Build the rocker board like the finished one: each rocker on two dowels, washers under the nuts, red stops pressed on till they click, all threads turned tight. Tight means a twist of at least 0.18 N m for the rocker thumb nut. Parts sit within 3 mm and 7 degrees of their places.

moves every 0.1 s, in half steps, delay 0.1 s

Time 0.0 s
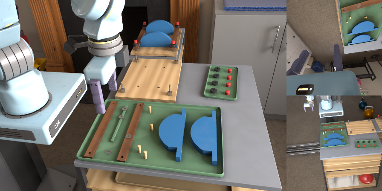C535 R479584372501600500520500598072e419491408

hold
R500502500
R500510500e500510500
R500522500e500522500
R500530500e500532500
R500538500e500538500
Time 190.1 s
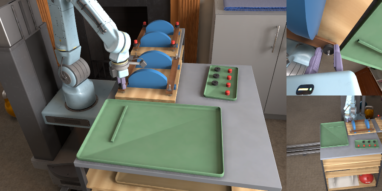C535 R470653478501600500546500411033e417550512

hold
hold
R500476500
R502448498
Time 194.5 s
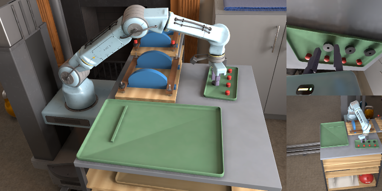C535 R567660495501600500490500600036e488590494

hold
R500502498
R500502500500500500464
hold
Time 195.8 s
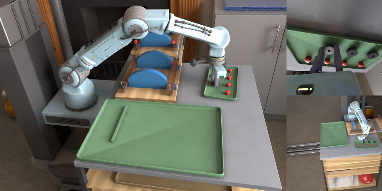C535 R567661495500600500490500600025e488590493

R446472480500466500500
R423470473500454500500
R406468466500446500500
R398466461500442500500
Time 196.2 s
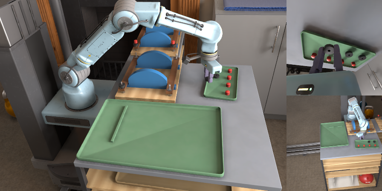C535 R556654491501600499468501595025e478580490

R398466461500440500500
R398466463500440502500
R400466463500442502500
R410470467500448500500
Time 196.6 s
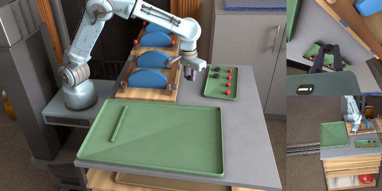C535 R534646482501600499430501571025e457566486

R425478471500456500500
R452494483502470502500
R475508490502486500500
R490510497500496500500
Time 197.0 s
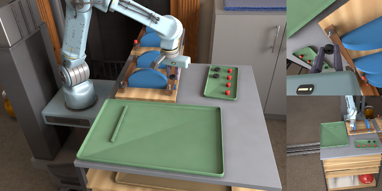C535 R518642476501600500411501545025e443560487

hold
hold
hold
hold
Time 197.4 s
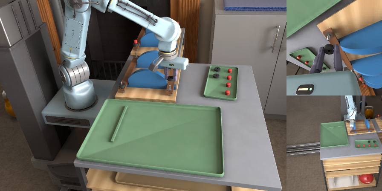C535 R517643476501600500410501544025e442559487

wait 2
R495500491
R492502483
R492504483e496504487
R496506487500500502500
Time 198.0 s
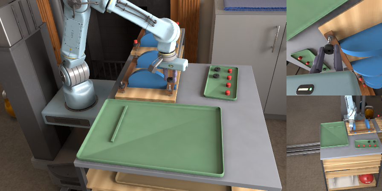C535 R516644474501600500410501544025e442559486

R497508492
R499508496
R498508500
R500508502
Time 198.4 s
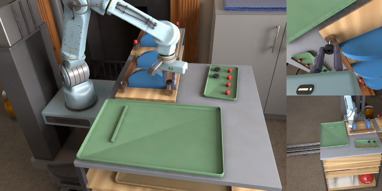C535 R515645472500600500410500544025e442560484

R502508502
R500508500
hold
hold
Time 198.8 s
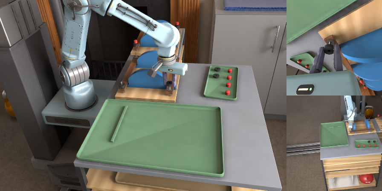C535 R515647473500600500410500544025e442561484

hold
R500518498
R500530498
R500524500
hold
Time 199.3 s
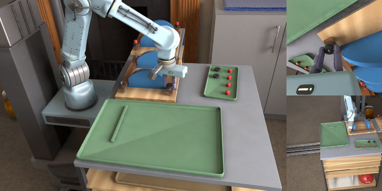C535 R515650472500600500410500544025e444561483

hold
R504502503500544500500
R507502507500590500500
R509502507500606498500
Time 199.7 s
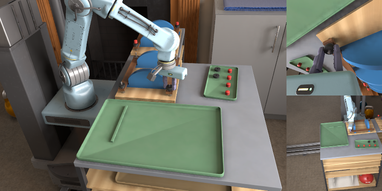C535 R515651473500600500416500554025e444561483

R511502506500606500500
R512502502500606500500
R512502500500606500500
R512502498500608500500
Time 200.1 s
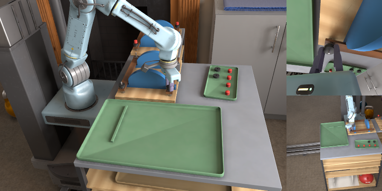C535 R517651474501600500480500598025e447561489

R513502496500608500500
R513502492500608500500e515504508
R512502490500608500500
R510502487500606500500
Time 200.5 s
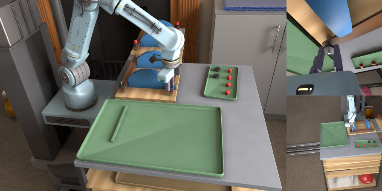C535 R520651474501600500558500581025e450561492

R508502487500610500500
R506502485500612500500
R502502484500612500500
R500502484500612500500
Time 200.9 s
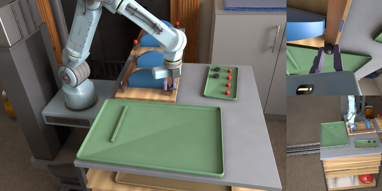C535 R521651472501600500599499513025e453562495

R496502483500614500500
R494502485500612500500
R492502487500612500500e504500513
R490502488500612500500e502498512
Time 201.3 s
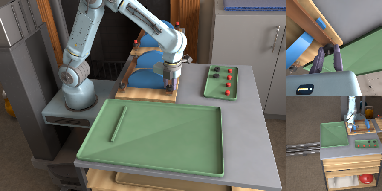C535 R520651469501600500576500435025e455562499

R489502490500612500500e502498516
R491502493500588500500
R495502495498542500500
R499502496498512500510
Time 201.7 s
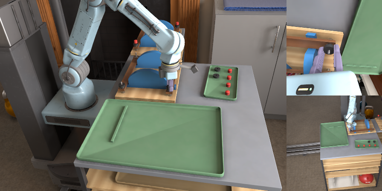C535 R518651468501600500509500400025e456561502

R499502494500502500509
R503502492500476500500
R510502497500430500500
R514502504498398500500
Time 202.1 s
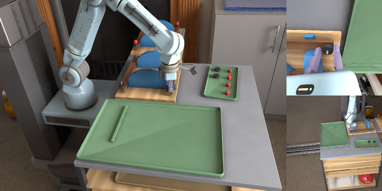C535 R518652467501600500511500401034e456562502

R513500506498390500500
R513500510500388500500
R508500511500388500500
R506500515500388500500
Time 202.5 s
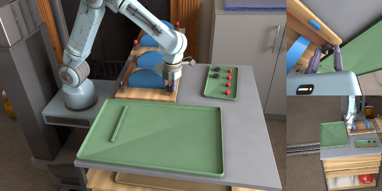C535 R521652468501600500579499439034e456562498

R504500517500390500500
R500500514500390500500
R496498514500388500500e487498480
R494500513500390500500e485498480
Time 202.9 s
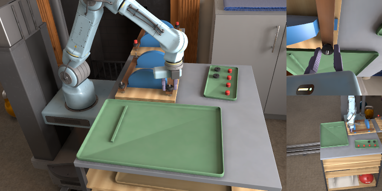C535 R522652472501600500598499519034e454562495

R490502513500390500500e484498484
R488500510500390500500e484496486
R487500506500392500500e484496486
R487500504500394500500e484496486
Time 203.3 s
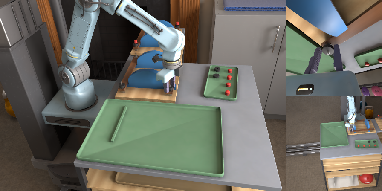C535 R520652474501600500551500586034e450561491

R486500502498396500500e482498483
R486500498500394500500
R486500496500394500500
R487500494500396500500
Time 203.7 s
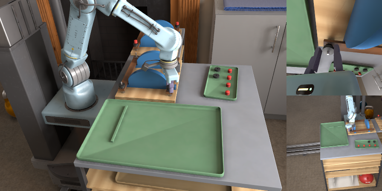C535 R517652475500600500473500596034e447561487

R489500490500396500500
R492500489500394500500
R494500487500394500500
R496500485500394500500
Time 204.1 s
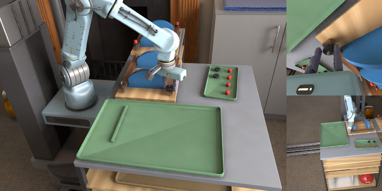C535 R515652473500600500412501548034e444561483

R498500486500394500500
R502500486500394500500
R506500487500394500500e494516457
R508500487502398500466
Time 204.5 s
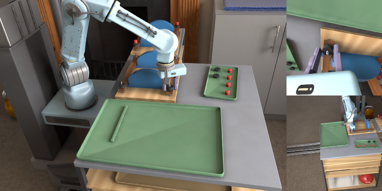C535 R514652470500600499405500469034e442563476

R507500493502432500500
R506502503500474500500
hold
hold
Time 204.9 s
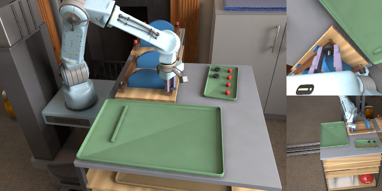C535 R516652469501600500432500426026e442566470

hold
hold
hold
R495500503500546500500
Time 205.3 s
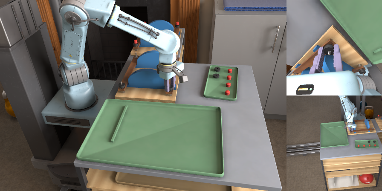C535 R516652469501600500432500426025e442566470

R493502507500592500500
R495502509500606500500
R496502512500606500500
R500502512500606500500
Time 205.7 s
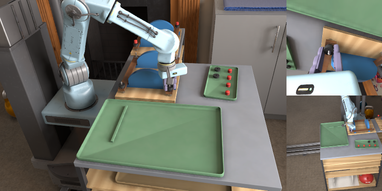C535 R515652470501600500402500481025e443564476

R502502512500606500500
R505502511500608500500
R509502509500606500500
R511502508500606500500
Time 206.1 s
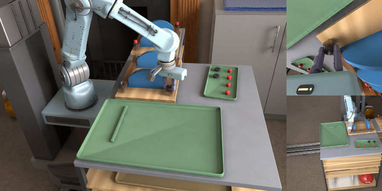C535 R515652473500600500418501558025e444561483

R513502506500606500500
R514502504500606500500e514502514
R516502502500606500500
R516502498500608500500
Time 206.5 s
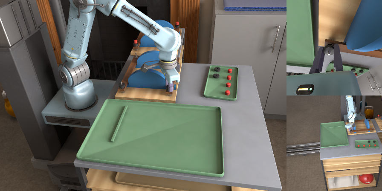C535 R517652474500600500485500599025e447561488

R517502496500606500500
R515502492500604500500
R514502490500606500500
R512502488500606500500
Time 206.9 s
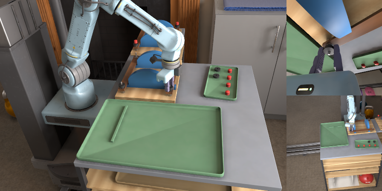C535 R519652474500600500561500579025e450561492

R510502485500608500500
R508502483498610500500
R505502482498612500500e511504510
R501502482500612500500
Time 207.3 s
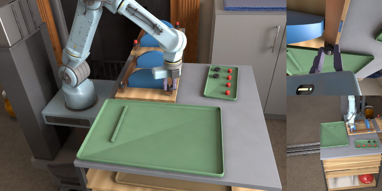C535 R521652472500600500600500509025e453562495

R499502482500612500500
R494502483498612500500
R492502485498612500500
R490502486500610500500
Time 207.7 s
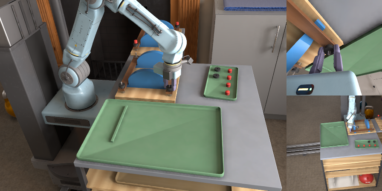C535 R520652469501600500572499431025e455562499

R487502490500610500500
R489502492500598502500
R493502495500556502500
R497502495500516500510
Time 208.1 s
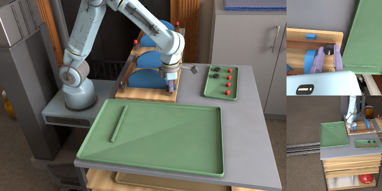C535 R519652468501600500506500400025e456562503

R499502496500502500508
R501502494500486500500
R507500497500446500500
R512498500500408500500
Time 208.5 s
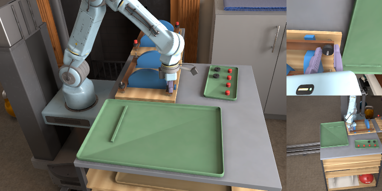C535 R519652467501600500513500401033e456562503

R514498504498392500500e495502475
R513500508498390500500
R508500511500390500500
R508500515500388500500
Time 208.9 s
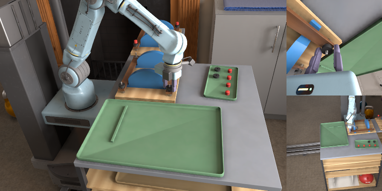C535 R521652468501600500580499440033e455562498

R504500515500388500500
R502500514500388500500
R498500514500390500500
R494500515500388500500
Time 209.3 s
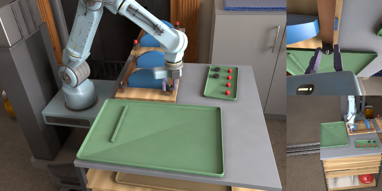C535 R522652472501600500598499520033e454562495

R492500513500388500500
R490500511500390500500
R489500508498392500500e483496479
R487500506498394500500
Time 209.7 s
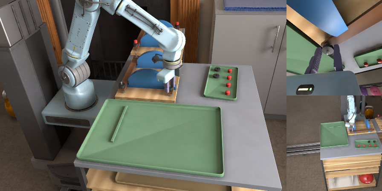C535 R520652474501600500550500587033e451562492

R486500502500394500500
R486500500500394500500
R484500496500394500500
R487500494500394500500
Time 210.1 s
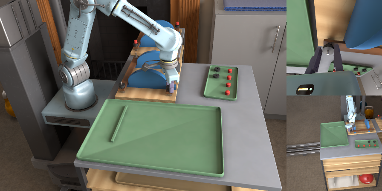C535 R517652475501600500471500596033e447561488

R489500492500396500500
R489500490500394500500
R492500487500394500500
R494500485500394500500
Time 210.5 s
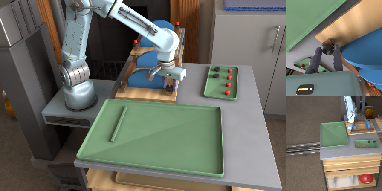C535 R515652473501600500411501546033e444561483

R498500486500394500500e489512464
R502500486500394500500
R504500486500396500500
R506500489500396500500
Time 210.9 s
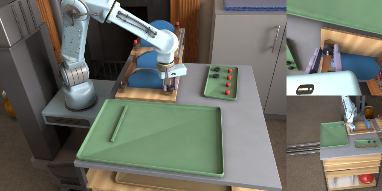C535 R514652470500600499405500468033e442563476

R507500491500414500467
R508500497500458500500
R506500503500488500500
hold
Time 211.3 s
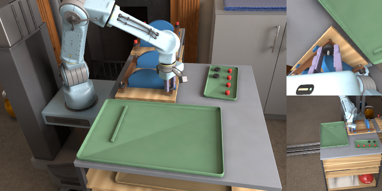C535 R516652469501600499432500427026e442566471

hold
hold
hold
R495502503500546500500
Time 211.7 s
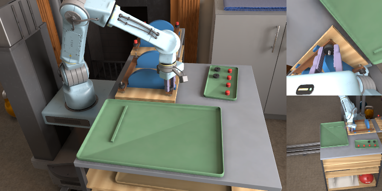C535 R516652469501600499432500427025e442566471

R493502507502590500500
R494502511502606500500
R496502512500606500500
R498502512500606500500
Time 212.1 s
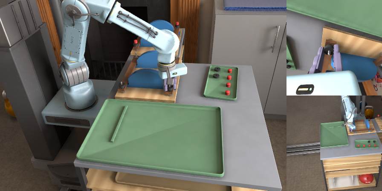C535 R515652470501600500402501481025e443564476

R502502512500606500500e508492525
R505502511500606500500e509494521
R508502511500606500500
R511502510500606500500
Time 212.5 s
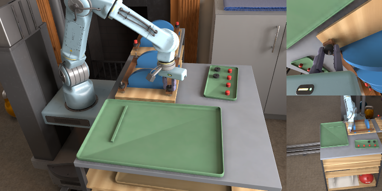C535 R515652473501600500419501558025e444562482

R513502506500606500500
R514502504500606500500
R516502502500604500500
R516502498500606500500
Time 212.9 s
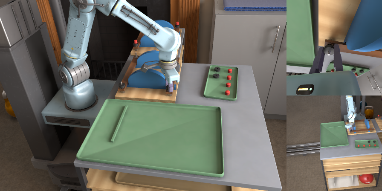C535 R517652474501600500485501599025e447561488

R517502496500606500500
R515502492500604500500
R514502490500604500500
R512502488500606500500e513506506
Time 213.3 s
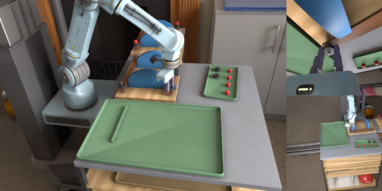C535 R519652474500600500561500579025e450561492

R510502485500608500500
R508502483500610500500
R505502482500608500500
R501502482500610500500
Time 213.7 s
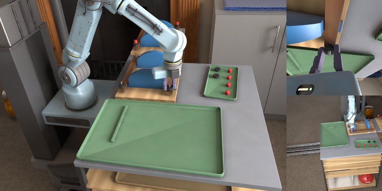C535 R521652472501600500600499508025e453562495

R499502482500612500500
R494502483500610500500
R492502485500612500500
R490502486500610500500
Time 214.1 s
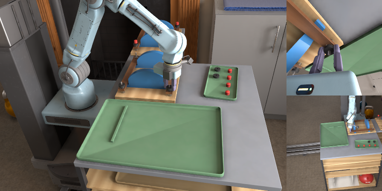C535 R520652469501600500572499431025e455562499

R487502490500610500500
R487502492500596500500
R493502495500556500500
R497502495500518500510e499500496
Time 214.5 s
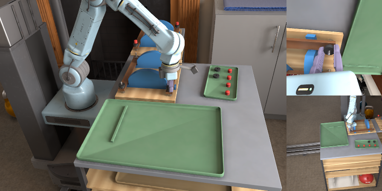C535 R519652468501600500506500400025e456562503

R497502495500502500509
R499502494500484500500
R508500497500442500500
R514500500500406502500
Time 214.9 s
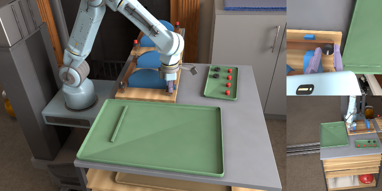C535 R518652467501600500513500401034e456562502

R514500504500392500500
R511500508500388500500
R508500511500388500500
R508500515500388500500
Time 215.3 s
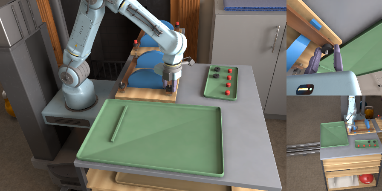C535 R521652469501600500582499442034e456562498

R506500515500390500500
R502500514500390500500
R498500514500390500500e487498480
R494498515500388500500e485496480
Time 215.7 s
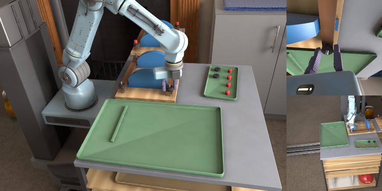C535 R522652472501600500597499523034e454562495

R490500513500390500500
R490500511500390500500
R489500507500392500500
R487500506500394500500
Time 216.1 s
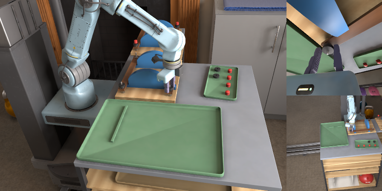C535 R520652474500600500548500588034e451562491

R486500502500394500500
R486500500500394500500
R484500498500394500500
R487500494500394498500
